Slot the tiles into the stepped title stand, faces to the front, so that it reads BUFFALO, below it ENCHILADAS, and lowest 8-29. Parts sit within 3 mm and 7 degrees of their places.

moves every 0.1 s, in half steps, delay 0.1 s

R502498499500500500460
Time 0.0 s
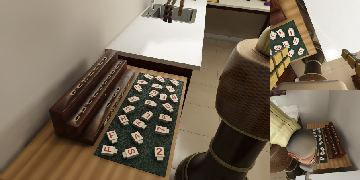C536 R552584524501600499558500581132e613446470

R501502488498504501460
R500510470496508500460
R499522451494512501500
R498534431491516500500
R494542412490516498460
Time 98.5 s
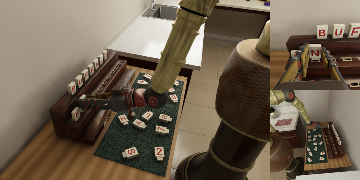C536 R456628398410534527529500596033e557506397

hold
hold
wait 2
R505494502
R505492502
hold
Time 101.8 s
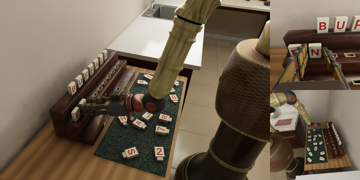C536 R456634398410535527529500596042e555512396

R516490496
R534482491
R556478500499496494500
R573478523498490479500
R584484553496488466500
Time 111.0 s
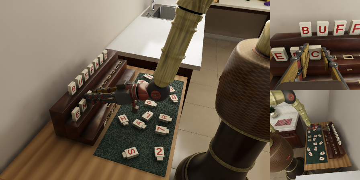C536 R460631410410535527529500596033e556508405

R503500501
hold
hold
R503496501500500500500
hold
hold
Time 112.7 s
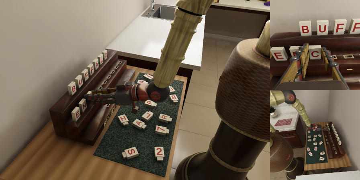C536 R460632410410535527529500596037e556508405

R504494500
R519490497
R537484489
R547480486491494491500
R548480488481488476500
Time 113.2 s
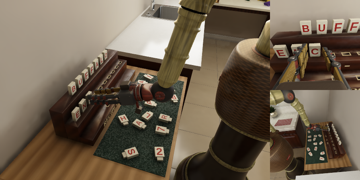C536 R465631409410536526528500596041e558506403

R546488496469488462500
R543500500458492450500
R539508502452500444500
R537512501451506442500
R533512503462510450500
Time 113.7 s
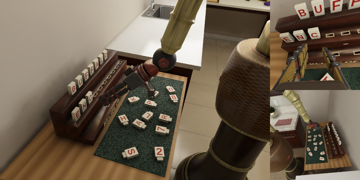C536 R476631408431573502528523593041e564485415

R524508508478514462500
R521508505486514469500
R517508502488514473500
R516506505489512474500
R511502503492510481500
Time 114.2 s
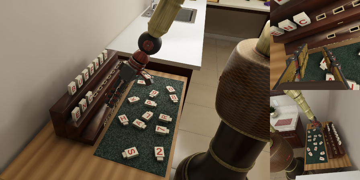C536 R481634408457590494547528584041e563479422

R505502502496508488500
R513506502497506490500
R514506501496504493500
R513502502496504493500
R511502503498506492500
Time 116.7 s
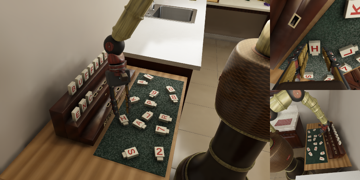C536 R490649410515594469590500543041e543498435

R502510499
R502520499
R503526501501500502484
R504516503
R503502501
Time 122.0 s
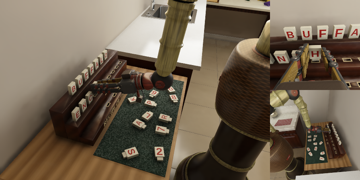C536 R464628423410534527528500596033e547500410

R503504501
R503504501
R502504499
R503506501
R503506501
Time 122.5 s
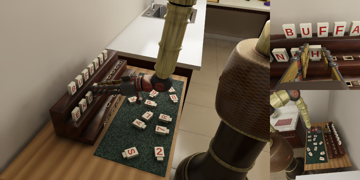C536 R464631423410534527528500596033e547503410

R503506501
R503504501
R503500501
hold
hold
R503498501500502500510
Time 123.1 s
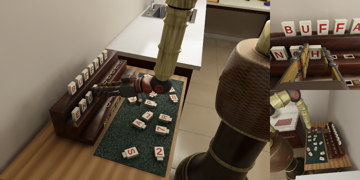C536 R464632423410534527528500596033e546505410

R503498501500502500508
hold
hold
hold
hold
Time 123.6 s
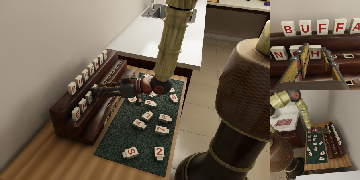C536 R464633423410534527529500596037e546505410

R510492497
R529484491
R546480494491502500500
R553478506473506501500
R553482524454514499500
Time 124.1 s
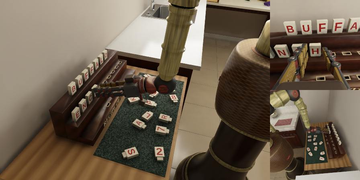C536 R469631422410535527529502596041e548502408

R555490544436524500500
R554496555427532498500
R557500560426538496500
R555502561428542497500
R555506561430546496500
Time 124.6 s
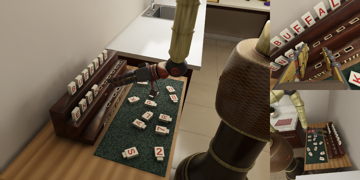C536 R483629433417550523550551570041e551489419

R553506562432548495500
R552506563435552496500
R552510563437554497500
R552510563440556498500
R549510562440560498500
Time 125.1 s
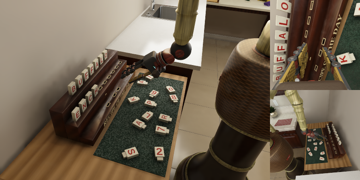C536 R497632449429567522569573500041e555480435

R548510561442562497500
R548512561444562498500
R547514559447564498500
R544514558449568498500
R543514556451570497500
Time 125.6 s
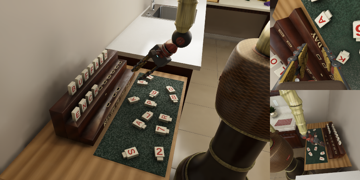C536 R509636466443580520548552429041e559476451

R542514555452570498500
R542516555453570497500
R534514548462562497500
R519508528478538498500
R510502511493518499500
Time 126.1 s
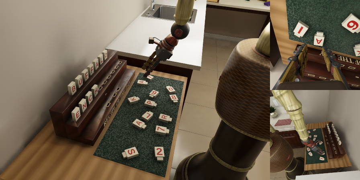C536 R519641481457589515492513401041e563475466

R506500503497510499500
R506500503497508499500
R506500508497508499500
R508500507497508499500
R506498508496508500500
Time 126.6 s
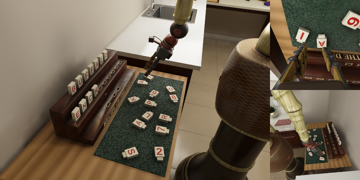C536 R521642483459590516480508402041e563475468

R502496508496510500500
R500496509497510499500
R507500505497508499500
R512504505497508499500
R510502506497508499500
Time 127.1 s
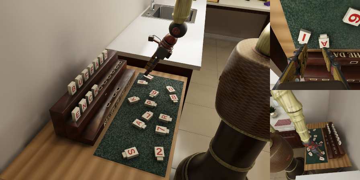C536 R521642485461591516472505404041e564475469

R506500508496508500500
R507500505496508500500
R509500504494510501500
R507500505494510501500
R508500507494508501500
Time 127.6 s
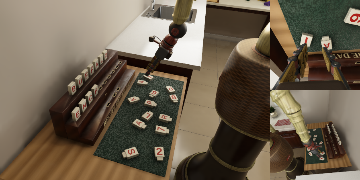C536 R523644486464592517464503407041e568477467

R513504511493518499500
R520512521493536495500
R520520525494540492500
R515526519497530495500
R513522511501518497500
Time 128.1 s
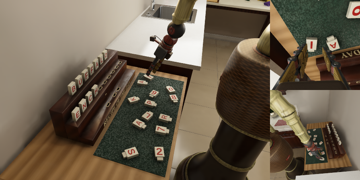C536 R526646490471594519444499417041e575481466

hold
R507496501500502500500
hold
hold
hold
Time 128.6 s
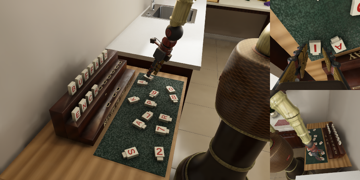C536 R527649491474594521437500422041e572483467

hold
hold
R504504498
R503514496497498499500
R504524498
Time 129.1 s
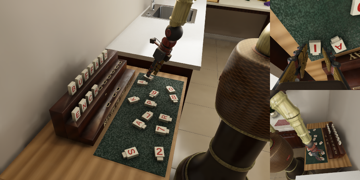C536 R527650491474594521437500422041e572483467

R503528501500500500484
R503518501
hold
hold
hold
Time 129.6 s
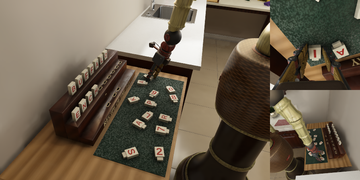C536 R527655491474594521437500422040e570488468

hold
hold
hold
hold
hold
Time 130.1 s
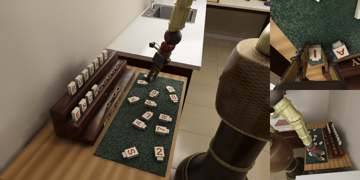C536 R527655491474594521437500422033e570488468

R504494498
R504476498
R504454498500496500500
R495448491509476500490
R483456482521454500500
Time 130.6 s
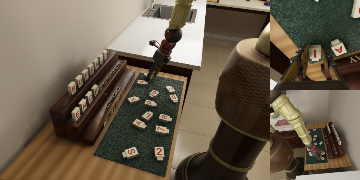C536 R527651491474594520438500421033e572484467

R473464471531436499500
R465466464538424498500
R461466457539420497500
R458466454542422498500
R457468453544424497500
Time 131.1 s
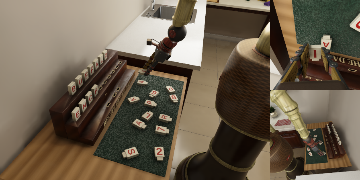C536 R518641483460588527493527404033e571478458

R457470453546424496500
R453470450550426496500
R452470448553428497500
R451472447553430497500
R450472447554432496500
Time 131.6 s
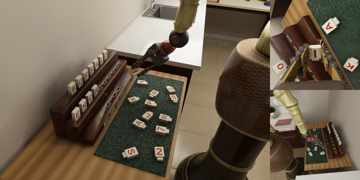C536 R506634469443576530553562443033e568478446

R449474446560434498500
R449474446563436499500
R449476446564440498500
R447476447565442499500
R445480448569446498500
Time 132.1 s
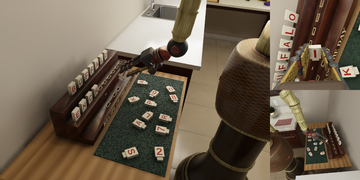C536 R491628454427561529568570521033e564482435

R445482448572448498500
R445484448574452499500
R450488452575456501500
R454494461568464500500
R463500472557472501500
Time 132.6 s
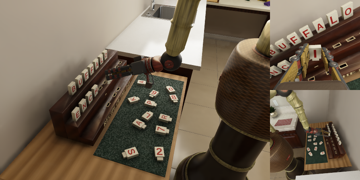C536 R475624440414543527543531585033e558491425

R474506484541482501500
R483510493525490500500
R492504497
hold
Re508510498
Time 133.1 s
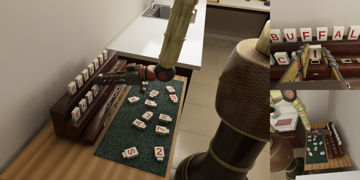C536 R468627436410534527529500596033e554500422

R504496500
hold
hold
R502500499
R502504499
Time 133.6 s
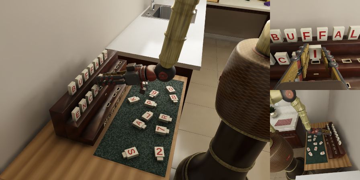C536 R468626435410534527529500596033e555500422

R504504500
R504504500
R504504500
R503504501
R503506501
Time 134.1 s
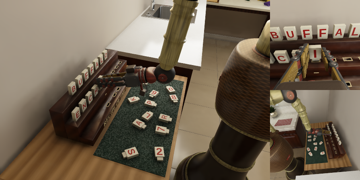C536 R468629435410534527529500596033e554502421

R503506501
R503504501
R503508501
R503510501
R501514502
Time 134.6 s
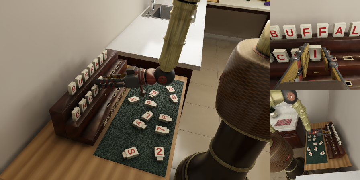C536 R468630435410533527529500596033e554504421

R501518502
R503498501499500498500
hold
hold
hold
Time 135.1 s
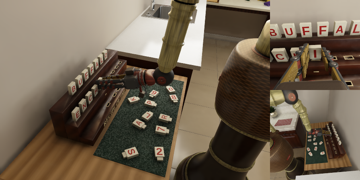C536 R467631435410534527529500596033e554504421

hold
hold
R504490500
R504484500501500497500
R503478501
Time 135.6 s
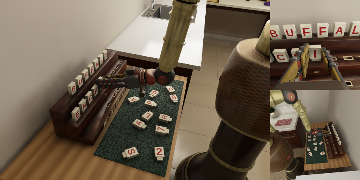C536 R468630435410534527529500596033e554503421

R503480501500500500500
R503486501
hold
R503496501
hold
hold
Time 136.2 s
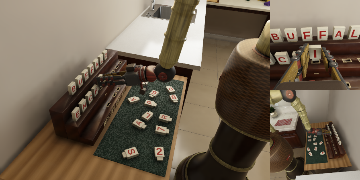C536 R468627435410534527529500596033e555500421

hold
hold
R504494503
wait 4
R500500500
R500502500
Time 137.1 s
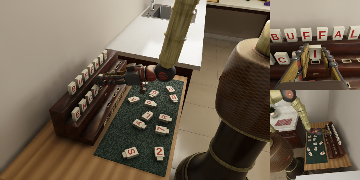C536 R468626435410534527529500596033e555500421

R501504502
R503504501
R504504500
R504504500
R503506501
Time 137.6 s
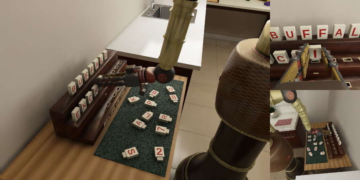C536 R467629435410534527529500596033e554502421

R503506501
R503506501
R503504501
R503504501
R503504501
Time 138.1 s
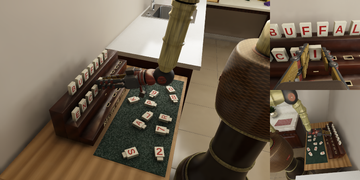C536 R467631435410534527529500596033e554504421

R503506501
hold
R503500501
hold
hold
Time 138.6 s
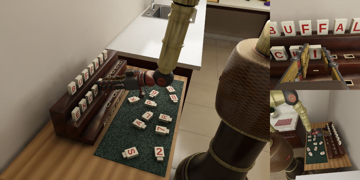C536 R467633436410534527529500596033e553506421

R503498501500500500510
R503498501500500500509
hold
hold
hold
hold
